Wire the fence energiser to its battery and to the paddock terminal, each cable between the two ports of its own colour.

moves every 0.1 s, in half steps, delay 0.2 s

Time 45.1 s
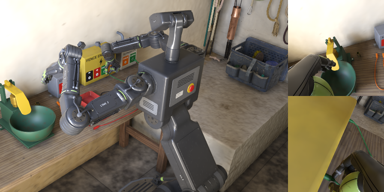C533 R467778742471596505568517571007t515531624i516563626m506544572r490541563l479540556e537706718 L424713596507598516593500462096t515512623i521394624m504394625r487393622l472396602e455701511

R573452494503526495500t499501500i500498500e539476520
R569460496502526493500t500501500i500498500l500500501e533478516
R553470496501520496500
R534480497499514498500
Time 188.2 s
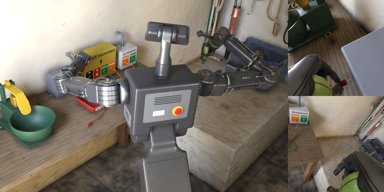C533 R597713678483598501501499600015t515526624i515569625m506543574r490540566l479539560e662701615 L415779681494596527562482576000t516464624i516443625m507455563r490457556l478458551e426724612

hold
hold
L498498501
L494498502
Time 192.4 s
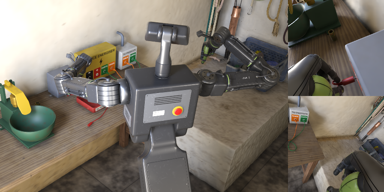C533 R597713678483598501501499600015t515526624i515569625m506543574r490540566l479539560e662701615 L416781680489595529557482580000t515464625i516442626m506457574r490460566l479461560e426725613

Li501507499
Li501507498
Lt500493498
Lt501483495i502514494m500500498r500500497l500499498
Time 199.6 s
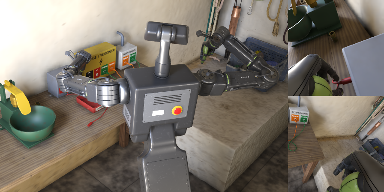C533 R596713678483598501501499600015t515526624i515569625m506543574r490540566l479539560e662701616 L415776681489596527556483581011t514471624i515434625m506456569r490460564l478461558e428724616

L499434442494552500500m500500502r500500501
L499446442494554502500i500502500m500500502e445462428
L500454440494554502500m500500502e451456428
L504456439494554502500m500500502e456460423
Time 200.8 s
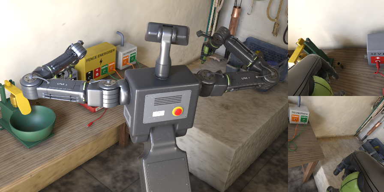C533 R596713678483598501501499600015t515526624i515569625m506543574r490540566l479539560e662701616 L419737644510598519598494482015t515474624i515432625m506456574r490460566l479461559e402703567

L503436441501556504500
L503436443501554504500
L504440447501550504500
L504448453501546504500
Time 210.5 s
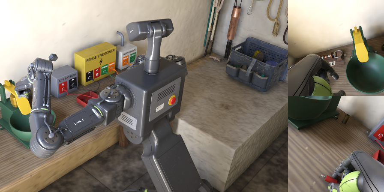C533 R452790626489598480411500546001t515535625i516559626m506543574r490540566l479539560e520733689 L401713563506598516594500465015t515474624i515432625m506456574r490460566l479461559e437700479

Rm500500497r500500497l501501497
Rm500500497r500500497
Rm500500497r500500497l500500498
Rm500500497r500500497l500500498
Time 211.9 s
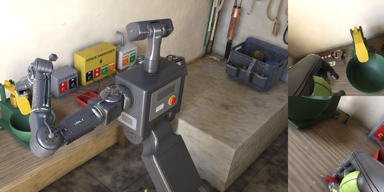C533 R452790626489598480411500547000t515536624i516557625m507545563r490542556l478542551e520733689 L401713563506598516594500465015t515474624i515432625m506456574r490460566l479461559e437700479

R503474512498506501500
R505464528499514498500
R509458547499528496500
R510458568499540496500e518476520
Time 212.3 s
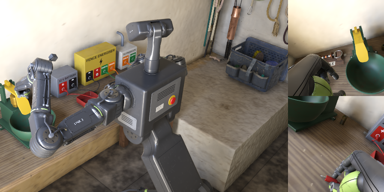C533 R453786628489597480413500549000t515536624i516557625m507545563r490542556l478542551e520732690 L401714563506598516594500465015t515474624i515432625m506456574r490460566l479461559e437700479

R512460580497546497500e522474521
R514460588497550497500
R515466591497552497500
R513472592497552497500
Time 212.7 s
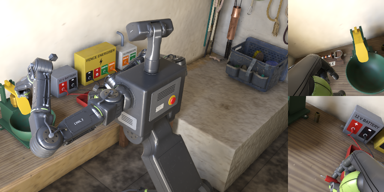C533 R454777643486597482431504573000t515536624i516557625m507545563r490542556l478542551e524727694 L401714563506598516594500465015t515474624i515432625m506456574r490460566l479461559e437700479

R513482594497554497500
R513490594497554497500t504522491r500501499e524488512
R514496596497552497500
R512496598498552499500
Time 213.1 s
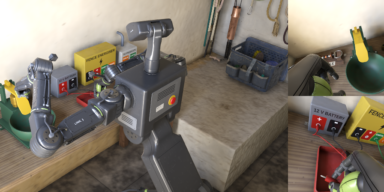C533 R457772663481597485466507594000t515536624i516557625m507545563r490542556l478542551e531725698 L401713563506598516594500465015t515474624i515432625m506456574r490460566l479461559e437700479

R514500598496552499500
R516500597496552501500
R520504594496552501500e516496506
R523506593496552501500e514496505
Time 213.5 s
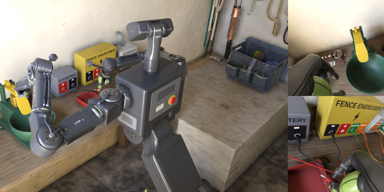C533 R459772685478597490504511599000t516537624i516557625m507545563r490543556l478542551e536723700 L401714563506598516594500465015t515474624i515432625m506456574r490460566l479461559e437699479

R527508592496552501500e513500503
R529512592496552501500e511502501
R526516586496548501500e502504499
R519518578499542502500e498504499
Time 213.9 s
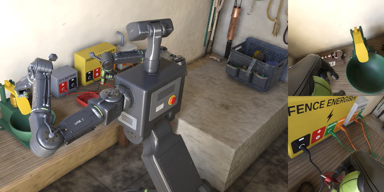C533 R464774705474597496542515590000t516537624i516557625m507545563r490543556l478542551e540723701 L401713563506598516594500465015t515474624i515432625m506456574r490460566l479461559e437700479

R509518562501532502500
R498516546501520502500
R493510527
R493506512
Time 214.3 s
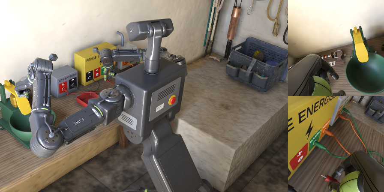C533 R467778721473596502565517574000t516537624i516557625m507545563r490543556l478542551e540724700 L401713563506598516594500465015t515474624i515432625m506456574r490460566l479461559e437700479

R495502504500500500500
R500500500
hold
hold
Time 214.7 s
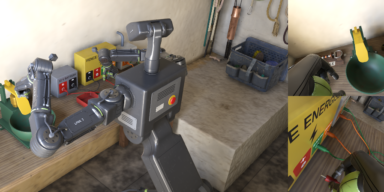C533 R465780723473596502566517573000t516537624i516557625m507545563r490543556l478542551e537725700 L401713563506598516594500465015t515474624i515432625m506456574r490460566l479461559e437700479

R499498504
R494498510
R486496516500502500500
R481494522
R479494522
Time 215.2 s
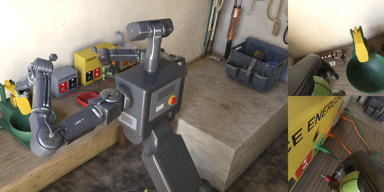C533 R464780725473596502567517573000t516537624i516557625m507545563r490543556l478542551e537725699 L401713563506598516594500465015t515474624i515432625m506456574r490460566l479461559e437700479

R481494522502502499500
R487496514
R494498508
R499498504
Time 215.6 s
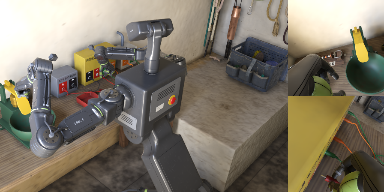C533 R459779729473596503568517572000t516537624i516557625m507545563r490543556l478542551e531724698 L401714563506598516594500465015t515474624i515432625m506456574r490460566l479461559e437700479

hold
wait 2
R501498502
R497498505
R495498505
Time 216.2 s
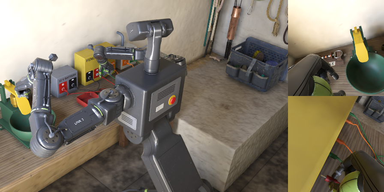C533 R459779730473596503568517572000t516537624i516557625m507545563r490543556l478542551e530724698 L401713563506598516594500465015t515474624i515432625m506456574r490460566l479461559e437700479

R493498506
R493498506
R494498508
R496498507
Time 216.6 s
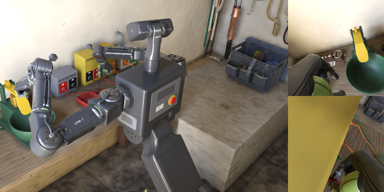C533 R457779731473596503568517572000t516537624i516557625m507545563r490543556l478542551e528724697 L401713563506598516594500465015t515474624i515432625m506456574r490460566l479461559e437700479

R497496505
hold
hold
hold
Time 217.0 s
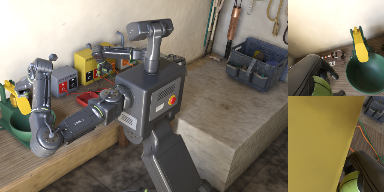C533 R456779732473596503568517572000t515537624i516557625m507545563r490543556l478542551e526723696 L401713563506598516594500465015t515474624i515432625m506456574r490460566l479461559e437700479

hold
hold
R499500502
hold
R497500503
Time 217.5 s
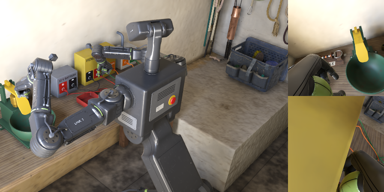C533 R456779733473596503568517572000t515537624i516558625m507545563r490543556l478542551e526723696 L401713563506598516594500465015t515474624i515432625m506456574r490460566l479461559e437700479

R495498504
R495498504
hold
hold
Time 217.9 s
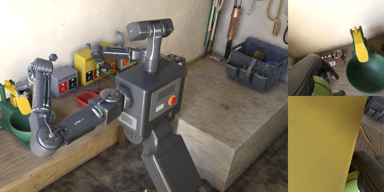C533 R455779733474596503568517572000t515537624i516558625m507545563r490543556l478542551e525723696 L401713563506598516594500465015t515474624i515432625m506456574r490460566l479461559e437700479

R501498502t504519493i503481492
R504498499t502509497i501491497
R507500496502502501500t500499500i500501500
R512504492502506501500t500498500i500503500
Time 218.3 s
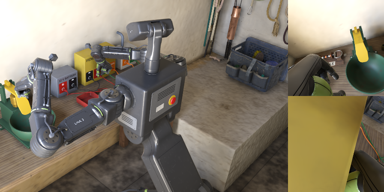C533 R455779733473596503568517572000t515537624i516558625m507545563r490543556l478542551e525723696 L401713563506598516594500465015t515474624i515432625m506456574r490460566l479461559e437700479

R517506487503510503500t500496500i500504500
R520506482504512505500t499497500
R519504485502510506500e516502506
R514502490501506504500t500499500m500498503r500498503l500499501
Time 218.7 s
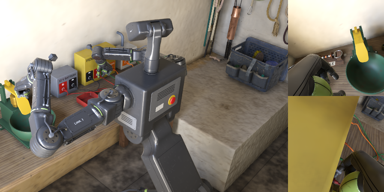C533 R457780731472596507571516568005t515533624i516561625m507545563r490543556l478542551e527724696 L401714563506598516594500465015t515474624i515432625m506456574r490460566l479461559e437700479

Rt500499500m500499507r500498506l501498505
Rm500499507r500499504l500499504
Rt500499500m500500503r500501505l500499503
Rm500500502r500500505l500500502
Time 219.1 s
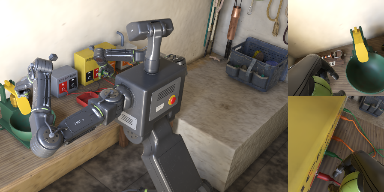C533 R459781730470595509573517566006t515532624i516563625m507543568r490541560l478540554e530725697 L401713563506598516594500465015t515474624i515432625m506456574r490460566l479461559e437700479

Rt500504500i500495500m499501505r500499505l501499504
R504500499
Rt500504500i500495500
Rt500504500i500495500
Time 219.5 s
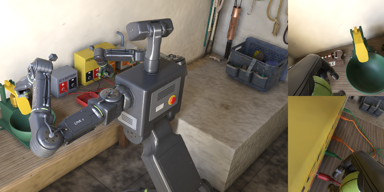C533 R459781729470595508573517566004t515533624i516560626m506543573r490540566l478539558e530725697 L401714563506598516594500465015t515474624i515432625m506456574r490460566l479461559e437700479

Rt500504500i500495500
Rt500504500i500495500
Rt500504500i501494499
Rt500505500i500499499
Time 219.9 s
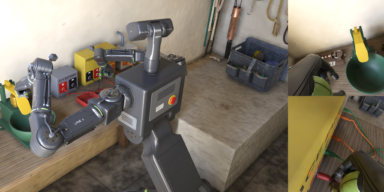C533 R459781729470595508573517566000t515537624i516555626m506544575r490540566l479539559e530725697 L401714563506598516594500465015t515474624i515432625m506456574r490460566l479461559e437700479

Rt501506498i502492497m500500499
Rt502517494i503481493m501500497r500500498l500501498
Rt503526488i505471487r500500497l501500497
Rt504531484i504466481m500500497r500500497l501500497
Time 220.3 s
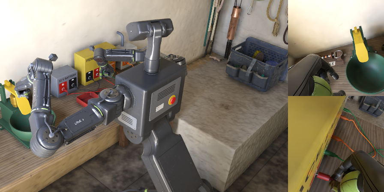C533 R459781729470595508573517566000t515539625i517554626m506544574r490540566l479539559e530725697 L401714563506598516594500465015t515474624i515432625m506456574r490460566l479461559e437700479

Rt503533483i502465480m500500497r500500497l501501498
R500498500m500500497r500500497l501501498
Rm500500497r500500497l500500498
Rm500500497r500500497l500500498
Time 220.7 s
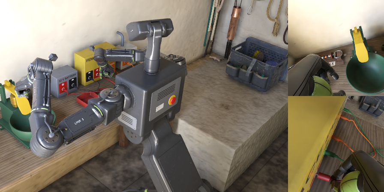C533 R459781730470595508574517566000t514541624i517552626m506544570r490540562l479540555e530725697 L401714563506598516594500465015t515474624i515432625m506456574r490460566l479461559e437700479

Rm500500497r500501497l500500498
Rm500500497r500501497l500501498
Rm500500497
R500498500r500501498l500501499
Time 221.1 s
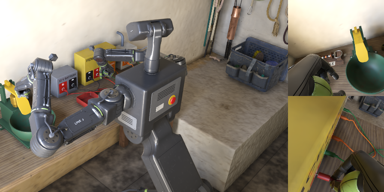C533 R459781730470595508573517566000t513541624i517553626m506544566r490540559l479540553e530725697 L401713563506598516594500465015t515474624i515432625m506456574r490460566l479461559e437700479

R496498501m500501498l500501499
R491496505r500501499
R488496508r499501499
R484496509r499502499
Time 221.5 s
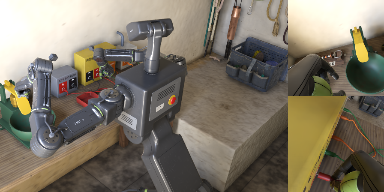C533 R459781730470595508574517565000t513541624i516553626m506545563r490541557l478541551e529725697 L401713563506598516594500465015t515474624i515432625m506456574r490460566l479461559e437700479

R482496509
R482496511
R480494512
R477494513
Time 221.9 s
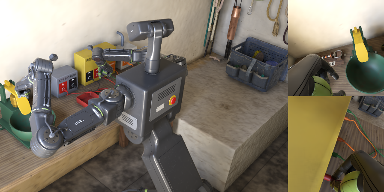C533 R457781730471595508574517565000t513541624i516553626m506545563r490543556l478542551e527725696 L401713563506598516594500465015t515474624i515432625m506456574r490460566l479461559e437700479

R475496513
R473494514
R476492511
R476490511
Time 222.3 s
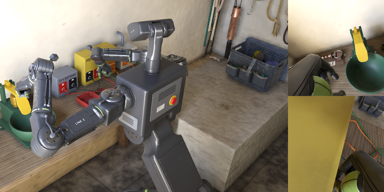C533 R456782731472596508574517565000t509544622i516553626m506545563r490543556l478542551e524725695 L402713563506598516594500465015t515474624i515432625m506456574r490460566l479461559e437700479

R476490511504498505500
hold
hold
R484490509t510527486
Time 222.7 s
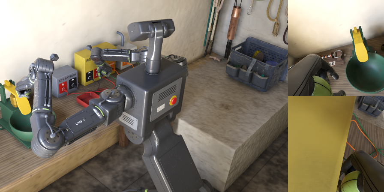C533 R456782731472596508575516564000t509544622i516554626m506545563r490543556l478542551e523725694 L402713563506598516594500465015t515474624i515432625m506456574r490460566l479461559e437700479

R489490505501498504500t509515493i505476489m500499502r500499502l500499501
R499486498501498502500t507493500i501501498m500499506r500499503l500499503
R510478491t506476502i499519499m500498508r500498508l501497506
R522462482500494500500t505474502i499523499m500499506r500499505l501498507
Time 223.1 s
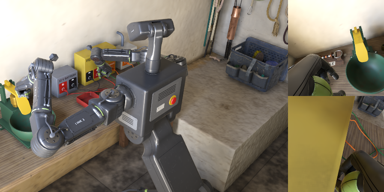C533 R456781731472596508575517564000t509544622i516554626m506544564r490542557l478541552e524725695 L402713563506598516594500465015t515474624i515432625m506456574r490460566l479461559e437700479

R534444474499490498500i499521498m500500503
R545434467499480498500t500492501i499508500m500500502r500500502e555472526
R548426462500472500500t500499500i500500501m500500503e566466528
R549422460500468500500i500497501r500500502e567466523
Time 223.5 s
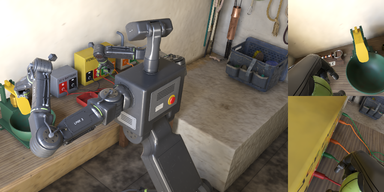C533 R460773727471596507571516569027t515518624i515577624m506543571r490541563l478539559e531723698 L401714563506598516594500465015t515474624i515432625m506456574r490460566l479461559e437700479

R549420460500468500500
R548426462498468499500
R542434466498470499500r500499501
R532450473499478498500
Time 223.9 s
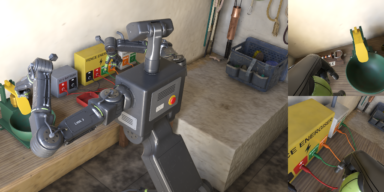C533 R471756718470595501553516583026t515518624i515575625m506543574r490541565l478539559e545716703 L401713563506598516594500465015t515474624i515432625m506456574r490460566l479461559e437700479

R521466484500488500500
R511484493498494501500
hold
hold
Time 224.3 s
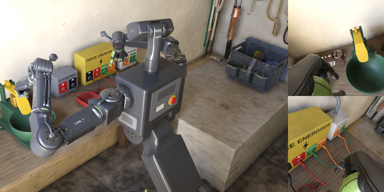C533 R477747713471596497541516590026t515518624i515575625m506543574r490540566l478539559e554712705 L401713563506598516594500465015t515474624i515432625m506456574r490460566l479461559e437700479

hold
hold
hold
hold
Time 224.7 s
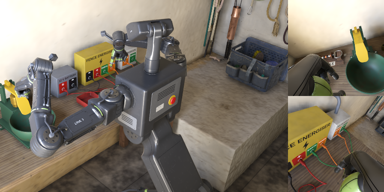C533 R477747713471596496541516590026t515518624i515575625m506543574r490540566l479539559e554711705 L401713563506598516594500465015t515474624i515432625m506456574r490460566l479461559e437700479

hold
hold
hold
hold
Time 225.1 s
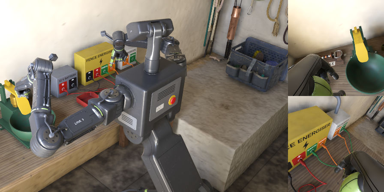C533 R477747713471596496541516590026t515518624i515575625m506543574r490540566l479539559e554711705 L401713563506598516594500465015t515474624i515432625m506456574r490460566l479461559e437700479

hold
hold
hold
hold
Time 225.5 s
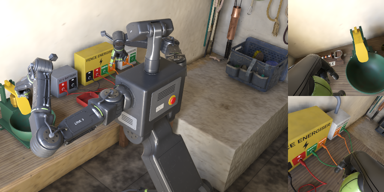C533 R477747713471596496541516590026t515518624i515575625m506543574r490540566l479539559e554711705 L401713563506598516594500465015t515474624i515432625m506456574r490460566l479461559e437700479

done
